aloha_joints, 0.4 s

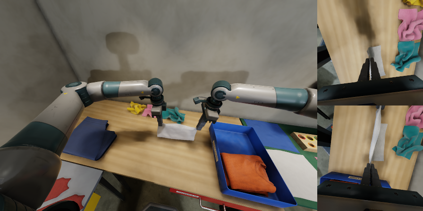R joints 94 40 -99 112 -88 77 -18, 559 -156 176, 0 11 -99, 100 0 0, 3. L joints 82 30 -86 108 -95 86 -12, 563 72 162, 1 -11 -99, 100 0 1, 6. Torso joints 744. Base. Camera 140 13 678, 75 13 -65, 16 -99 0
[1.440, 0.516, -1.498, 1.887, -1.665, 1.507, -0.208, 0.05, 1.637, 0.700, -1.729, 1.958, -1.537, 1.341, -0.322, 0.02, 0.744, 0.000, 0.000, 0.000]

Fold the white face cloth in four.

[1.373, 0.543, -1.537, 2.041, -1.751, 1.479, -0.080, 0.06, 1.587, 0.739, -1.775, 2.125, -1.644, 1.293, -0.181, 0.04, 0.744, 0.000, 0.000, 0.000]
